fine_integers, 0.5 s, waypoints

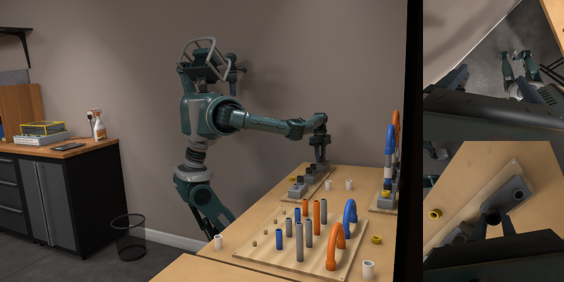R 573 -200 71, -1 0 -100, 99 16 -1, 29. L 302 270 412, 0 -1 -100, -27 -96 1, 110. Base. Camera -539 -1702 585, 32 92 -21, 94 -34 -8
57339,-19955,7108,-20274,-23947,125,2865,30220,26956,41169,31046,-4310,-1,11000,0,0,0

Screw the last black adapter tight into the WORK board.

57271,-20143,7108,-29746,-10497,99,0,30209,27021,41178,31077,-4211,28,11000,-5,-10,-1
